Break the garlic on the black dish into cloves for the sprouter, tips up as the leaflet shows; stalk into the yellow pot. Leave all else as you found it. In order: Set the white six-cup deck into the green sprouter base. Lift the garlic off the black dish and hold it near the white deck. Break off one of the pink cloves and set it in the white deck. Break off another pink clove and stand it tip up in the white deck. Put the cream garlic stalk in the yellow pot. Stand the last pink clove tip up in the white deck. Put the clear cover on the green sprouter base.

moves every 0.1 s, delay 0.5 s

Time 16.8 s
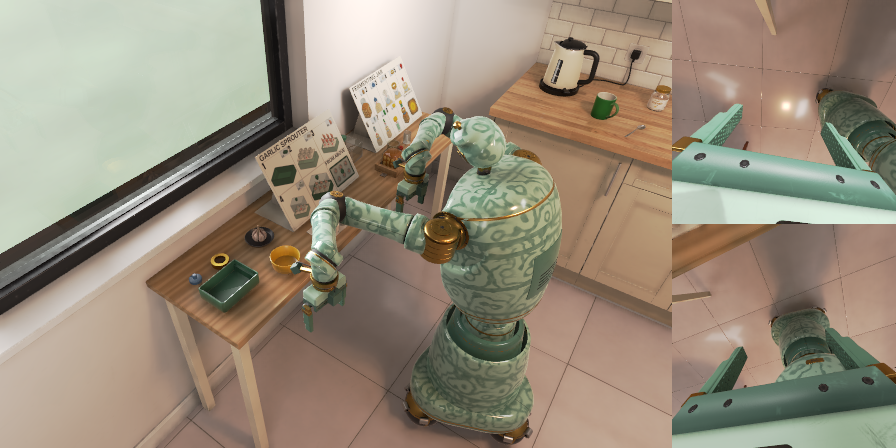C541 R563767569501600500570499572110e595718634 L492765458499600499569501572110e498728528

hold
R501496499e503490499 L501497499
R501489499e508473496 L501490499e504489499
R502480499501500501500e513459494 L502481499501500501500e507480498
R502474499e515455492 L502474499e509475498
R501471499e515457492 L501471499e509473499
R500476500499500500500e513465493 L500476500e508477499
R500481501e510472495 L500481500e507482500
R500482501e509474494 L500482500e507484500
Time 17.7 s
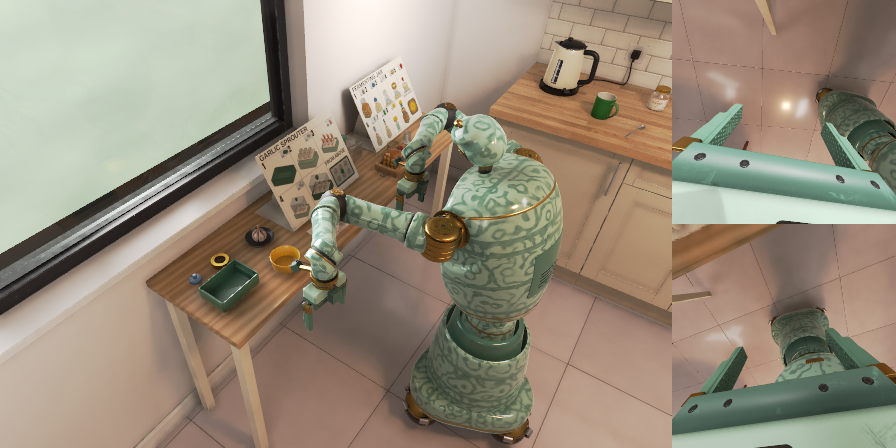C541 R563764569501600501570499572110e596713633 L492762458499600500569501572110e499726528

R500483500e508475494 L500483500e507485500
R500489500e506479495 L500490501499500499500e507491501
R499497500e503489497
hold
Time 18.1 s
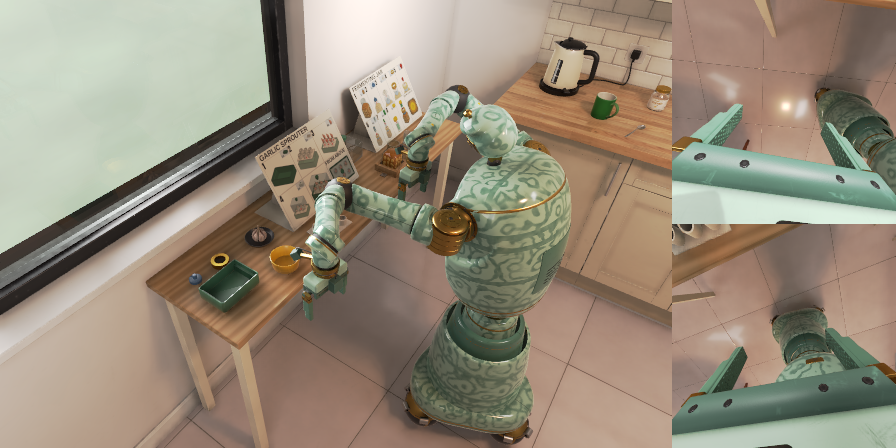C541 R564753568500600501570499572110e602695629 L492751457499600500569501572110e503715527

hold
R501498500500500500500
hold
B501502501
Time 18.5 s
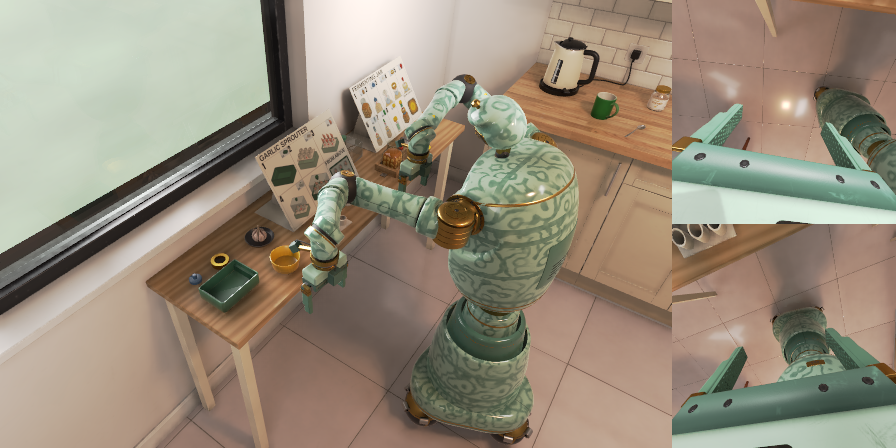C541 R563747568500600501570499572110e606684627 L492746458500600499569501572110e506709527

R500499500 B503508502
B505517505
B508526507
B511534510
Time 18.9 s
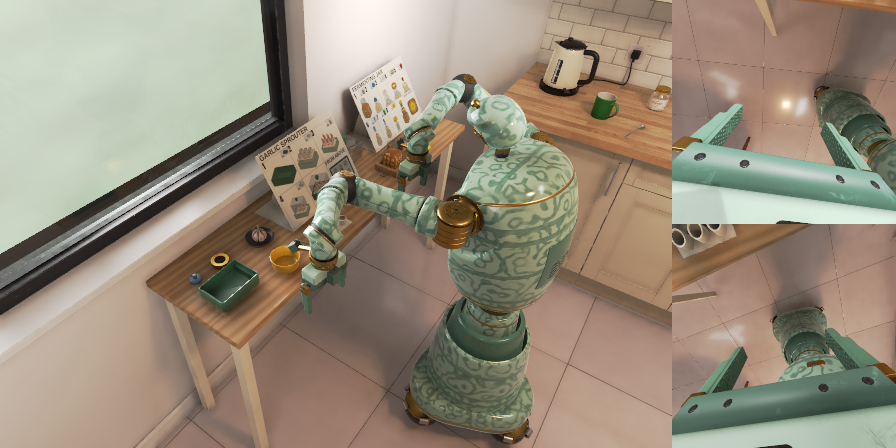C541 R563748569500600500570499572110e606684627 L492746458500600499569501572110e506710527

B513541512
B515548514
B517555516
B518560517
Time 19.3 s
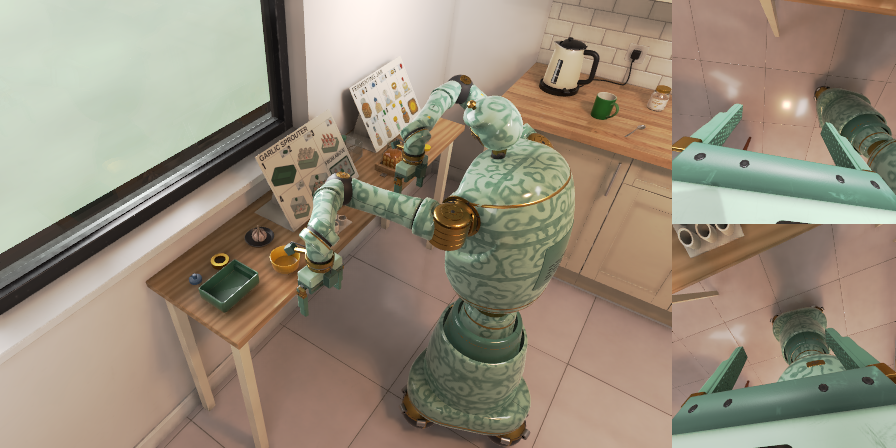C541 R558748566500600500569500573110e602684625 L488746454499600499568501573110e502709524

B519563518
B520567519
B520567520
B521568520
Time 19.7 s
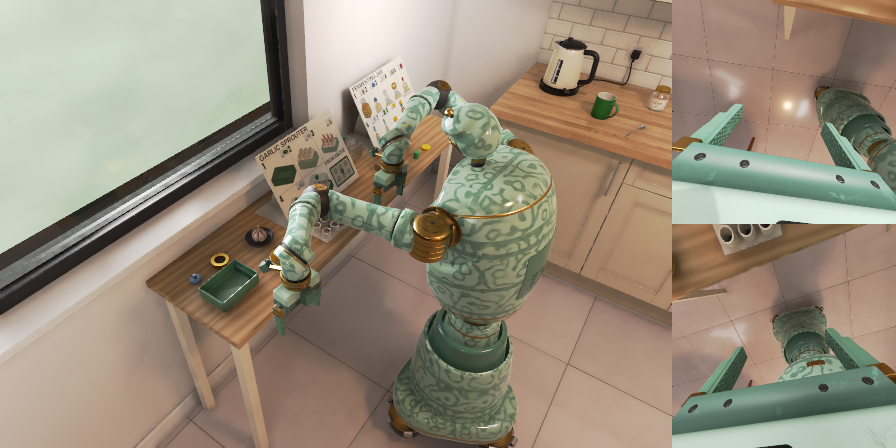C541 R540748553500600500566500575110e583684615 L474746439499600499566501575110e487709511

B520566519
B519563518
B518559517
B517555516
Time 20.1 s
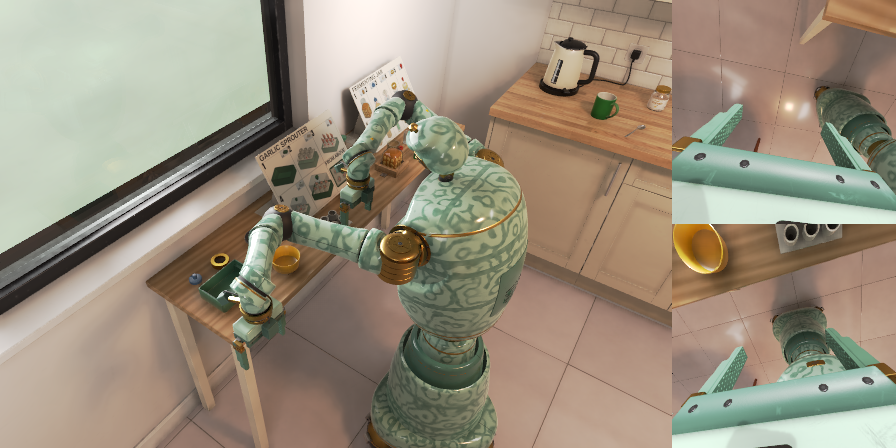C541 R513748533500600500562499579110e553684598 L454746416500600499561501579110e463709489

B515548514
B513542512
B511534510
B508525507
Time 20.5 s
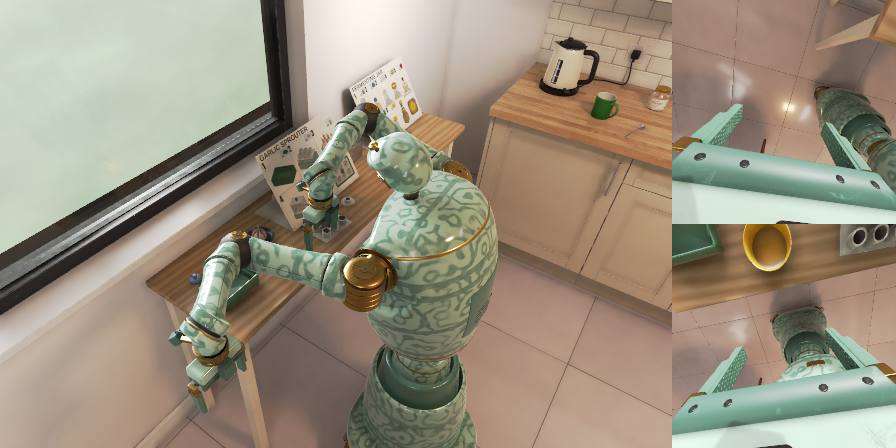C541 R487748512500600501557499582110e524684579 L435746391500600499557501582110e440709464

B505516504
hold
hold
hold
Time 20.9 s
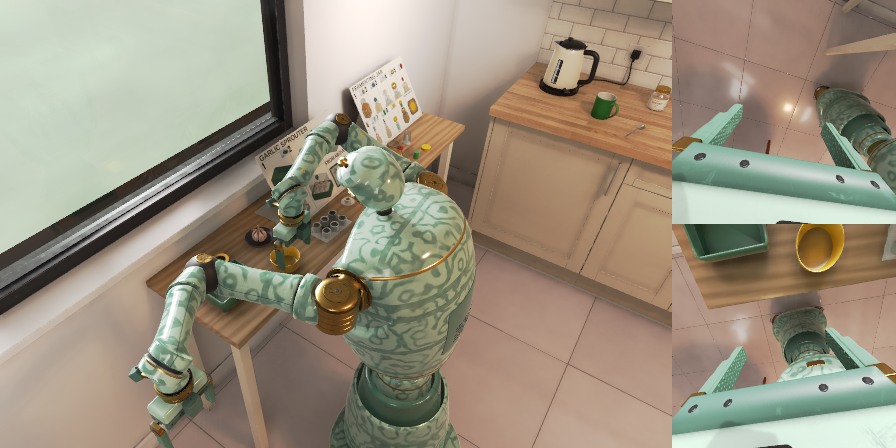C541 R470748496500600501554499584110e502684563 L422746373500600499553501585110e423709445

hold
hold
hold
hold
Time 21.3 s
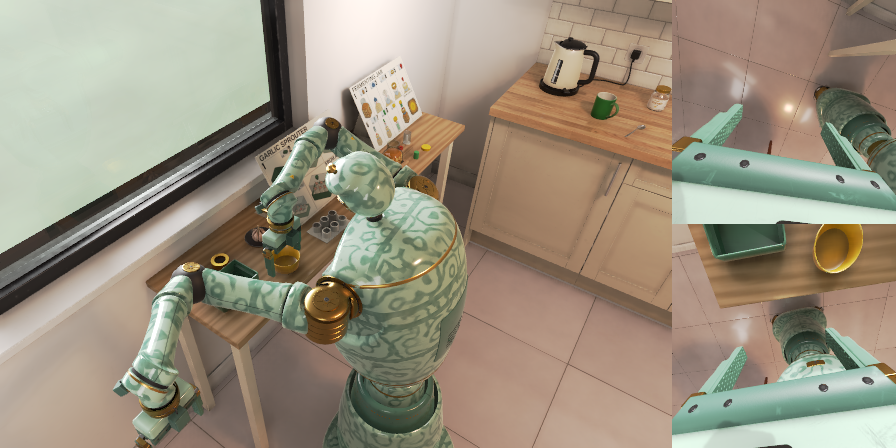C541 R465748491500600501553499585110e495684557 L418746368500600499553501585110e417709438

hold
hold
hold
L501499500500499500500
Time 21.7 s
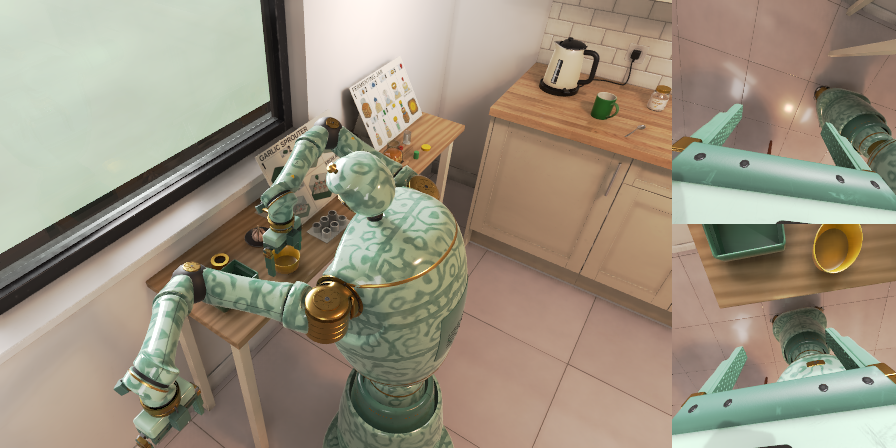C541 R465748491500600501553499585110e495684557 L418746368500600499553501585110e417709438

L504497498499497499500
L507495496498493498500
L510493495496489497500
L514490494495486495500
L517487493494482494500e499503498
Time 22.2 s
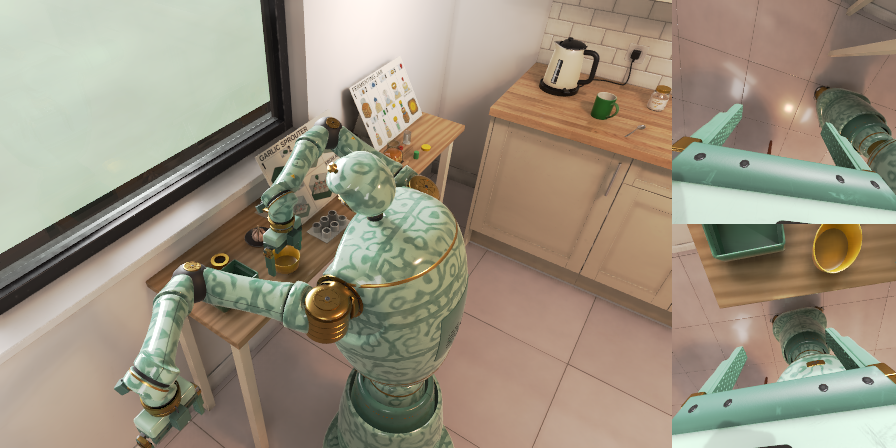C541 R465748491500600501553499585110e495684557 L418746368500600499552501585110e418709439

L520483492492477494500e499503498
L523480493489474494500e499508497
L526477494487470494500e499509497
L529474495485466494500e499509495
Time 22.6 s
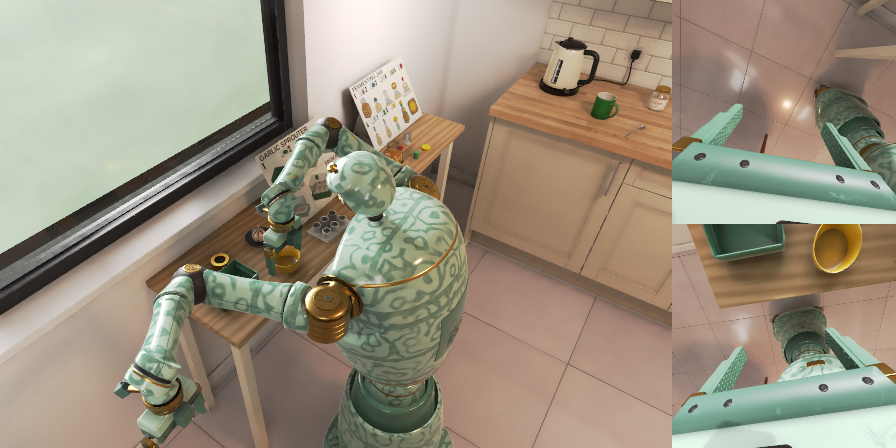C541 R465748491500600501553499585110e495684557 L422744366504600495542503591110e417711438

L530471497483464494500e499510494
L531468501480461495500e499512495
L532466506477458496500e499513494
L532464511474456498500e500512494
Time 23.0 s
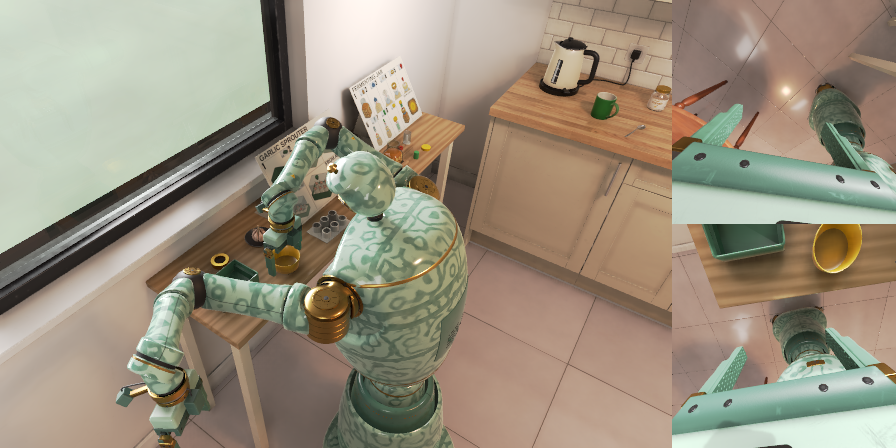C541 R465748491500600501553499585110e495684557 L430736363515598485508514599110e417713437

L531462516471455499500e500513494
L530461521467453501500e500515493
L529463528463452503500e500516492
L527465534460452504500e501516493
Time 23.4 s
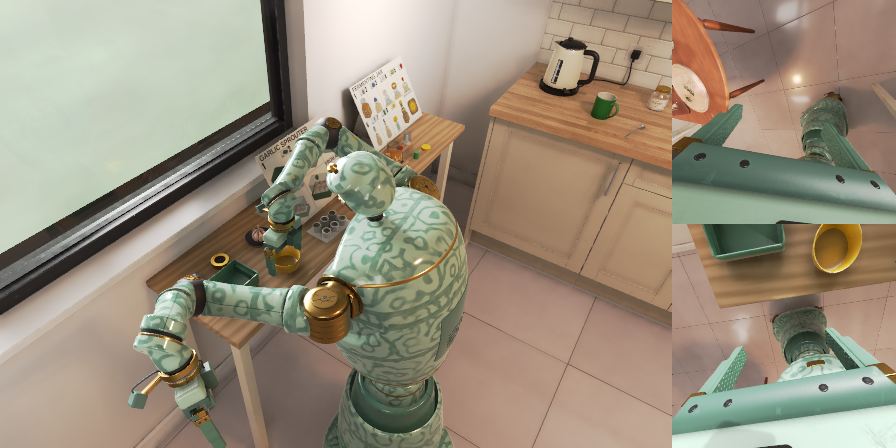C541 R465748491500600501553499585110e495684557 L443723363534590473457540581110e416717435

L524467540457452505500e501516493
L521471545454454507500e502516492
L519477550451455509500e502517492
L517482554448455510500e502518490
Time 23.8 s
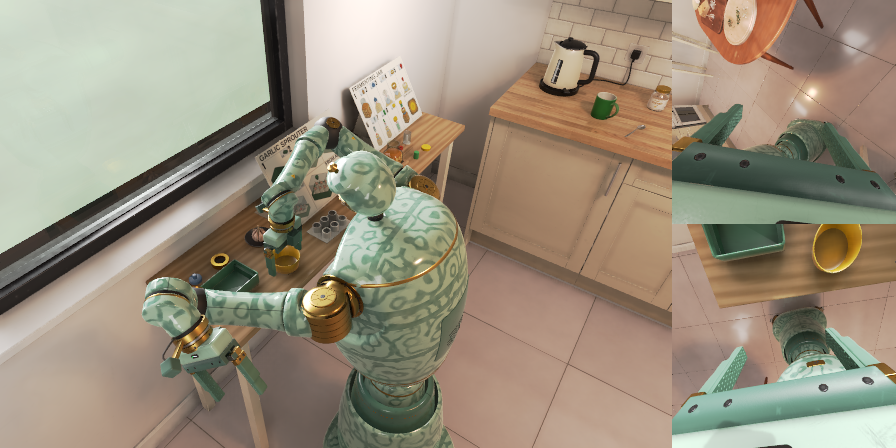C541 R465748491500600501553499585110e495684557 L456707371554576465422561513110e416723432

L515487561443455509500e503521484
L513491564447462502500e505524466
L509493554467476489500e508521445
L504493539492487479500e512513433
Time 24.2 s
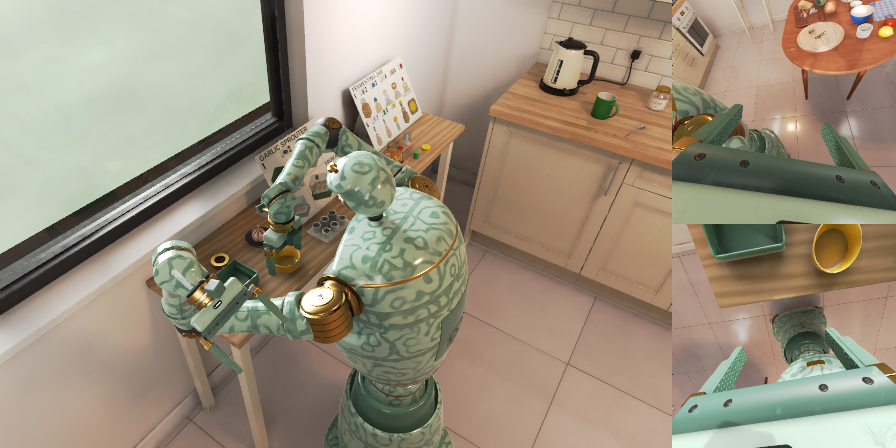C541 R465748491500600501553499585110e495684557 L466694388572560463438530428110e417729429

L500494530508490476500e516503431
L496496529514488476500e520496434
L492501531514485479500e522490439
L488506531514482482500e524484444
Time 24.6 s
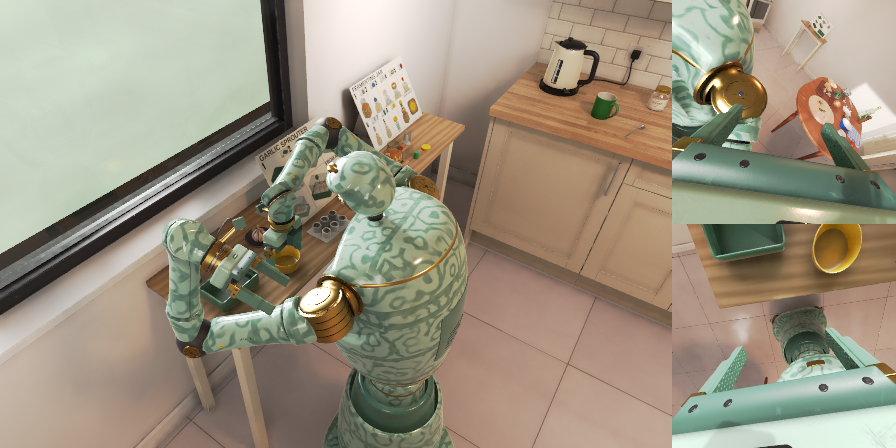C541 R465748491500600500553499585110e495684557 L472690414587540469488457410110e418738422

L486511528513480485500e526479448
L484515526512478488500e527475454
L483519523511477492500e527471460
L483522520509477495500e526469466
